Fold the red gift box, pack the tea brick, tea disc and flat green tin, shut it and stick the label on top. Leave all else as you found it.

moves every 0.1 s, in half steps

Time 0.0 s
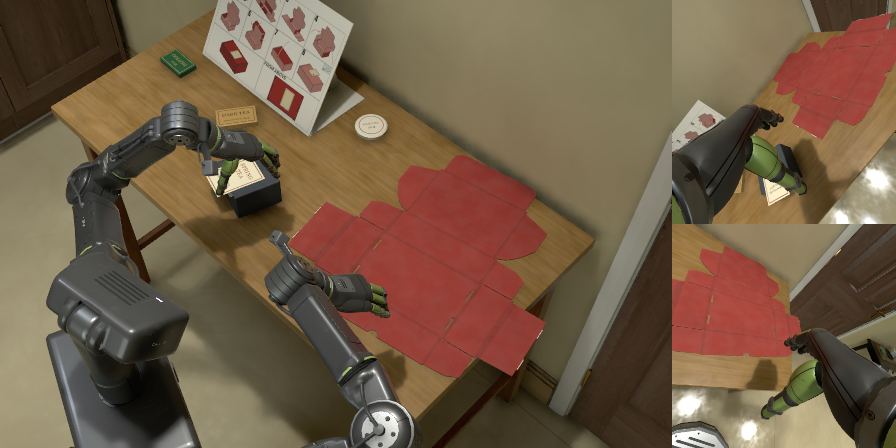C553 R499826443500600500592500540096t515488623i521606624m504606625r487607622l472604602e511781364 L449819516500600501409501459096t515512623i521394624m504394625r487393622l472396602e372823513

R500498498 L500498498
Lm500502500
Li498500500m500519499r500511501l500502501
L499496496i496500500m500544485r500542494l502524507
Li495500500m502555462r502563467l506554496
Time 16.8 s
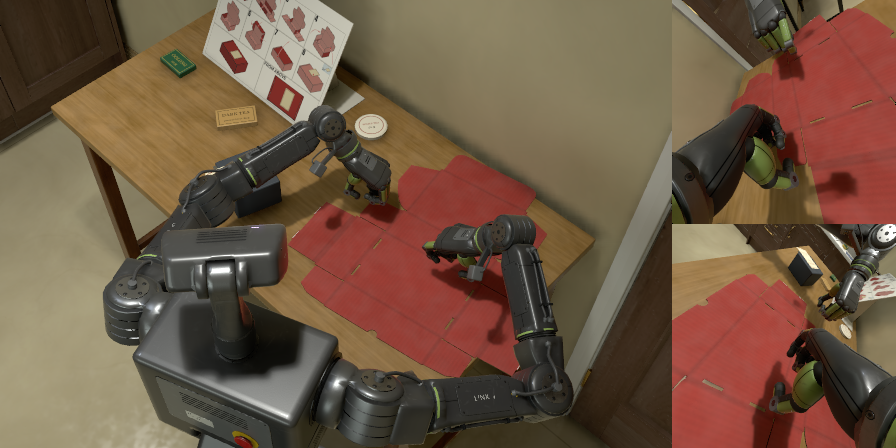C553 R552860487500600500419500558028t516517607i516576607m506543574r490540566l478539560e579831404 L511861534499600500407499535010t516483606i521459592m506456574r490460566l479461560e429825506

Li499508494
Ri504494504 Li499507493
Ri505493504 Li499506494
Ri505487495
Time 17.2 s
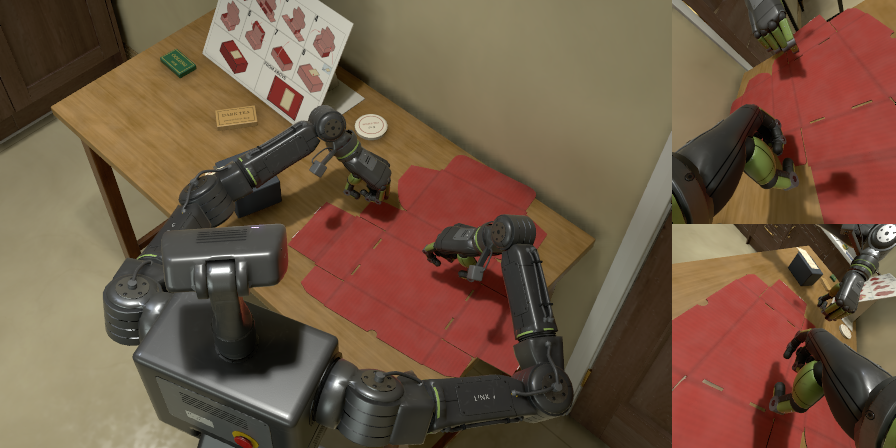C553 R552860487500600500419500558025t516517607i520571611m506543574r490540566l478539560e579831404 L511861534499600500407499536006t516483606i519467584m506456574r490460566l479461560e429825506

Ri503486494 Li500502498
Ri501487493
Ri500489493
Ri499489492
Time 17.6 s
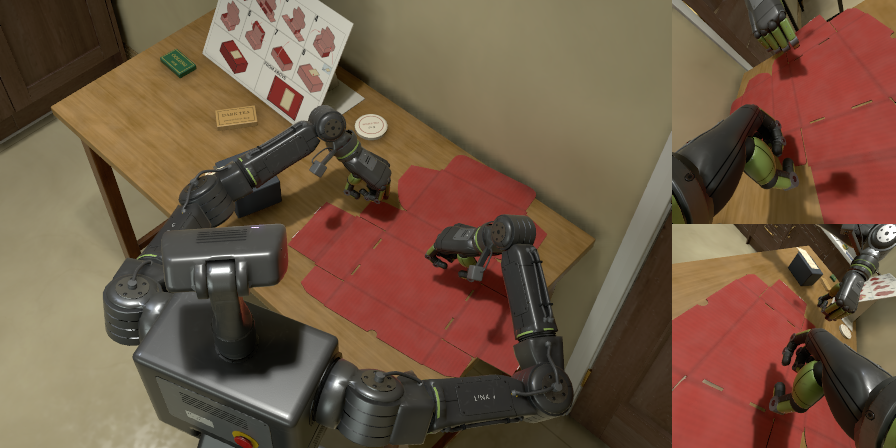C553 R552860487500600500419500558016t516517607i522554600m506543574r490540566l478539560e579831404 L511861534499600500407499535005t516483606i520468583m506456574r490460566l479461560e429825506

Ri499490493
Ri499491494
Ri499492495
Ri499492494
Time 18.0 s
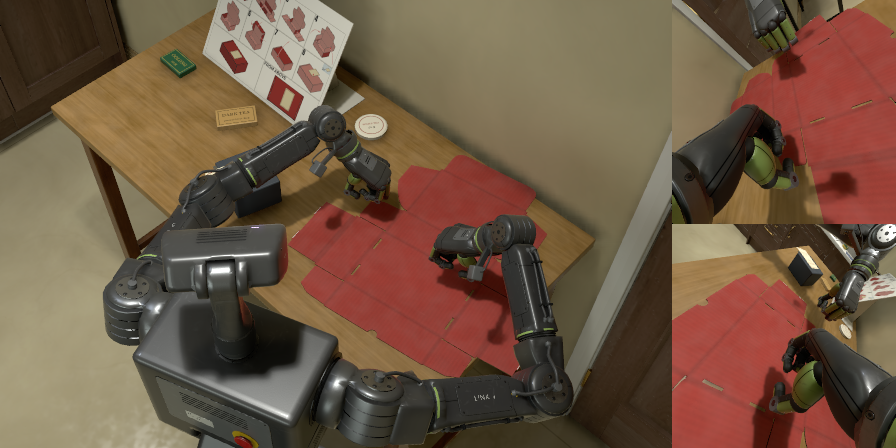C553 R552860487500600500419500558011t516517607i521542593m506543574r490540566l478539560e579831404 L511861534499600500407499536005t516483606i520468583m506456574r490460566l479461560e429825506

Ri499492494
Ri499492494
R494502501i499493493 L498502500
R480524513497500497500 L498520511500496498500
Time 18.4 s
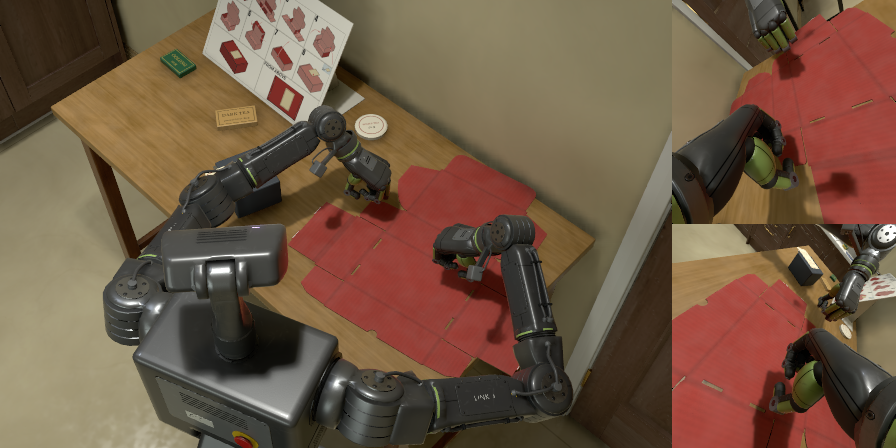C553 R552860487500600500419500558006t516517607i520534586m506543574r490540566l478539560e579831404 L511861534499600500407499535005t516483606i520468583m506456574r490460566l479461560e429825506

R466548520495500495500 L501538522500490498500
R470560513497500495500 L503548530500490500500
R485558499 L502546528502490500500
R494542493 L502536516
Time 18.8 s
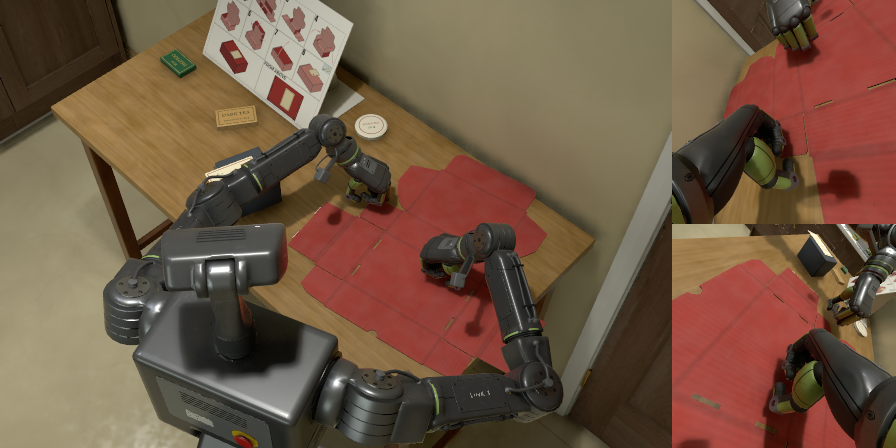C553 R547873490503600497419504558005t516517607i519532583m506543574r490540566l478539560e577836407 L512871540500600499404500529005t516483606i520468583m506456574r490460566l479461560e432828504

R497526495 L499524506502496500500
R498522499 L499516502
R498522499 L496514501
R498524499 L498514499
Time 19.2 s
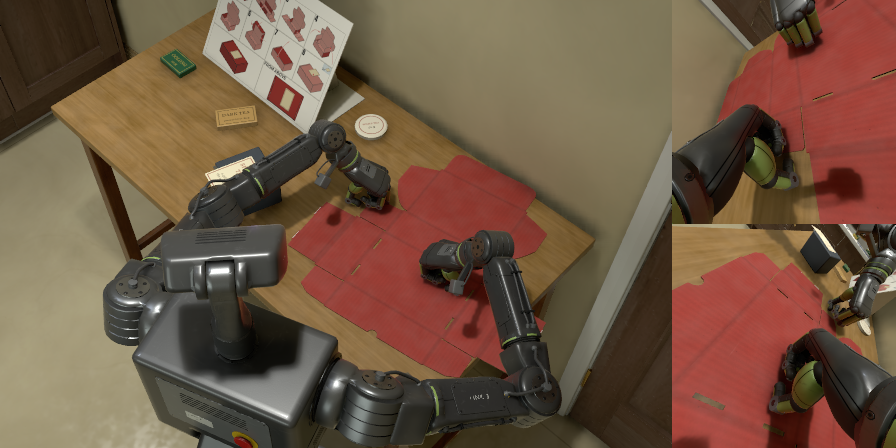C553 R547877489503600498419504558005t516517606i519532583m506543574r490540566l478539560e576838406 L512876541500600500404500527005t516483606i520468583m506456574r490460566l479461560e433829503

R498532499 L500514498
R496534499 L500510500
hold
hold
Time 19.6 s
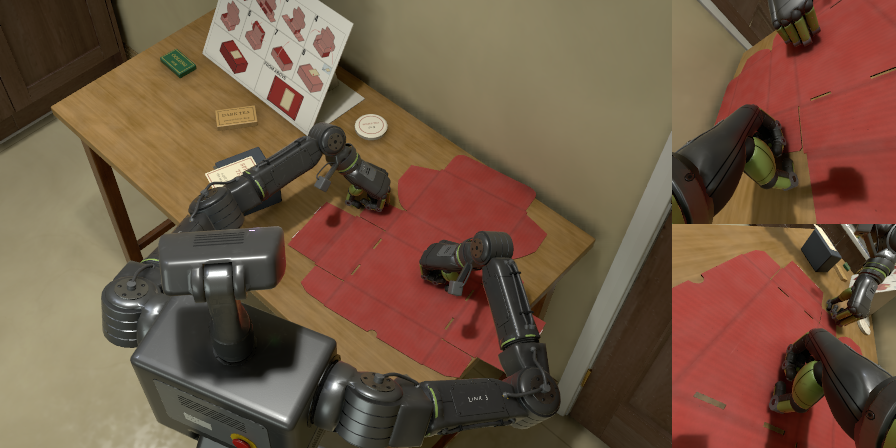C553 R547878489505600499419505559004t516519606i519532583m506543574r490540566l478539560e576838406 L512877541500600501404500527005t516482606i520468583m506456574r490460566l479461560e434830503

L508504498
L517502492
L517502492
L513502493
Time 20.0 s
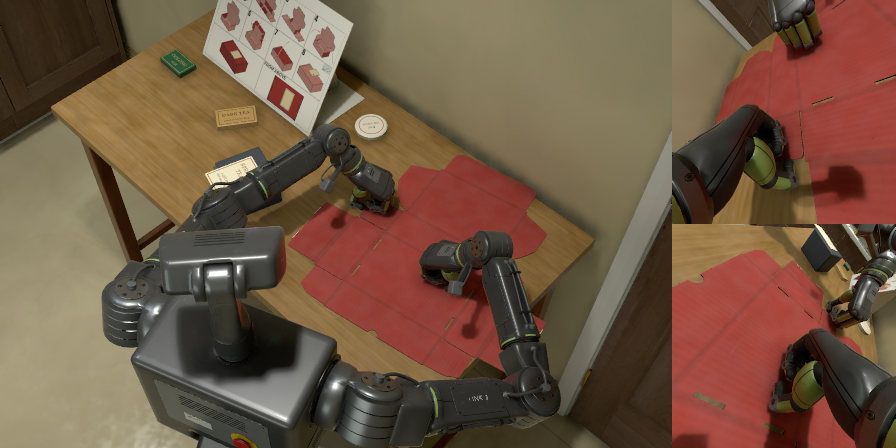C553 R548878489505600499419505559004t517518606i519532583m506543574r490540566l478539560e576838406 L515877540500600501404500527006t516483607i520468583m506456574r490460566l479461560e435830502

L509502496
L507500496
L507494496
L507486496
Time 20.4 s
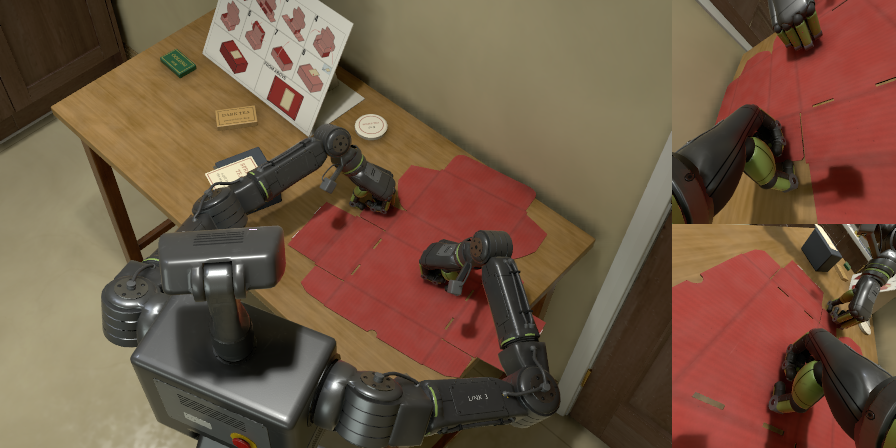C553 R547877489505600499419505559005t517518606i519532583m506543574r490540566l478539560e576838406 L515876539500600501404500527007t515485607i520468583m506456574r490460566l479461560e436830502

L507478496
L509474496
L515468492e503480505
L520462487t501498499
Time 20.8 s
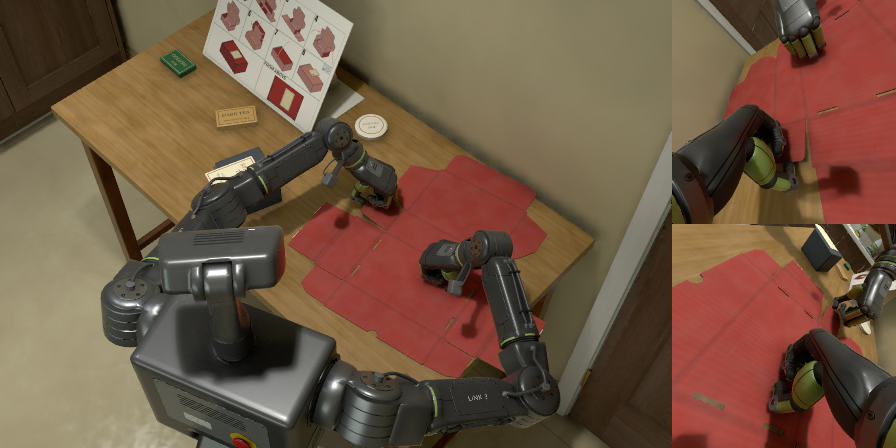C553 R547877489505600498419505559005t517518606i519532583m506543574r490540566l478539560e576838406 L516870539500600501404500527008t515485608i520468583m506456574r490460566l479461560e435827503

L525458482
L532458478
L541464472
L544470469
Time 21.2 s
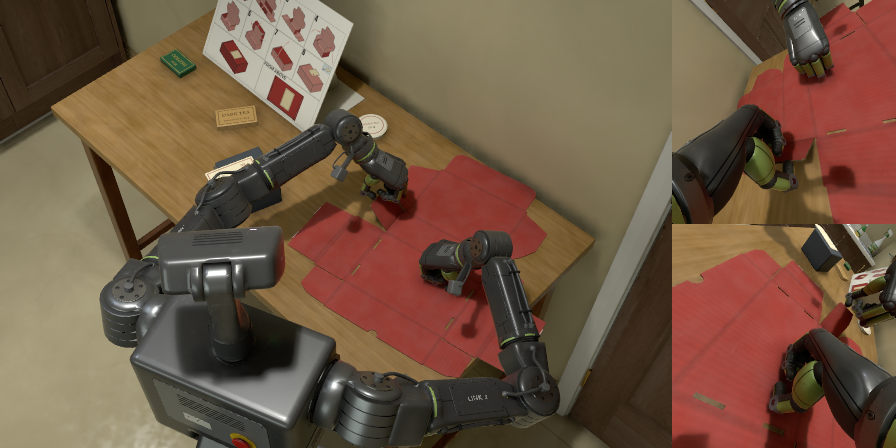C553 R547877489505600499419505559005t517518606i519532583m506543574r490540566l478539560e576838406 L521862535500600501404500527008t515485607i520468583m506456574r490460566l479461560e438823503

L548482466
L546492469498500499500
L536508477496500493500
L525522486494500485500
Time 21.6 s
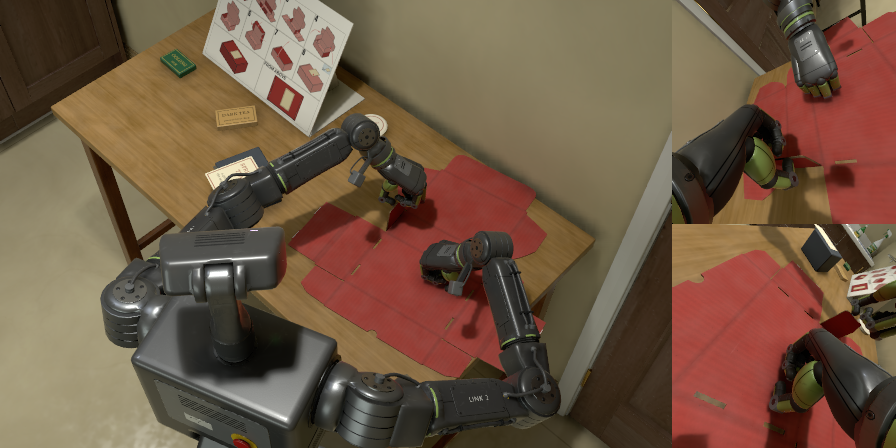C553 R548878489505600499419505559004t516519606i519532583m506543574r490540566l478539560e576838406 L531859528503600499404503527005t516482606i520468583m506456574r490460566l479461560e444821500

L522526487493500477500
L525516482491500469500
L527514482490500467500
L527516482491500469500
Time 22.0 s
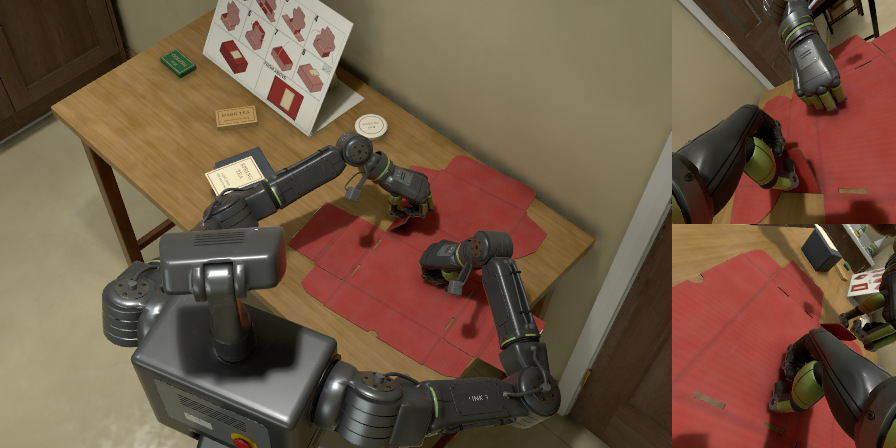C553 R548878489505600499419505559004t517519606i519532583m506543574r490540566l478539560e576838406 L537863523525597493407526527005t516483606i520468583m506456574r490460566l479461560e441831499

L525524482491498471500
L523532482492498473500
L518528488493500479500
L509516496496502484500
